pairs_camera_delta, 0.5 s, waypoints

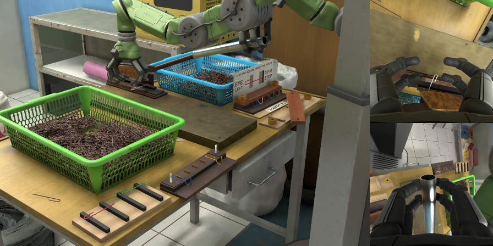R 194 -218 1350, -15 96 -22, -66 -27 -70, 4, tips 19 -14 148, 18 6 145, -18 8 145, -18 -10 147. L -193 -133 1602, -2 93 37, -91 -17 38, 42, tips 18 29 131, 18 -29 131, -18 -29 131, -18 29 131. Base. Camera 621, -1 -91 -41

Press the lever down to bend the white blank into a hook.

R: position x=+15 y=+61 z=+22 rotation rx=+10.8 ry=-1.7 rz=-2.0 grip=-4 thumb thumb_x=-1 thumb_y=+8 thumb_z=-4 index index_x=+0 index_y=-4 index_z=-1 middle middle_x=+0 middle_y=-6 middle_z=-2 ring ring_x=+0 ring_y=+9 ring_z=-4 | L: position x=+80 y=-52 z=-56 rotation rx=+0.8 ry=-30.2 rz=-15.6 grip=-1 thumb thumb_x=+0 thumb_y=-1 thumb_z=-1 index index_x=+0 index_y=+0 index_z=+0 middle middle_x=+0 middle_y=+0 middle_z=+0 ring ring_x=+0 ring_y=+0 ring_z=+0 | base forward=+0 left=+0 turn_left=+0.0
